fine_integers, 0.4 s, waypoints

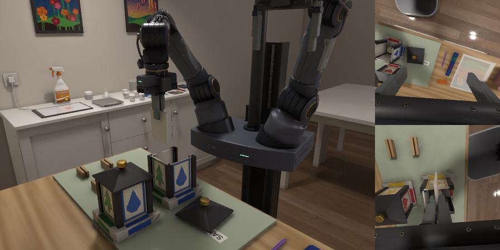R 499 -71 245, 0 0 -100, -98 20 0, 3. L 455 266 448, 0 0 -100, 0 100 0, 110. Base. Camera 1089 487 479, -75 -58 -31, -60 80 -1
49897,-7099,24514,19835,-24312,10,297,45518,26588,44815,1,-31394,0,11000,0,0,0

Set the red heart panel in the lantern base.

47197,-474,22617,19854,-24314,-39,0,45521,26654,44797,0,-31406,4,11000,11,6,1
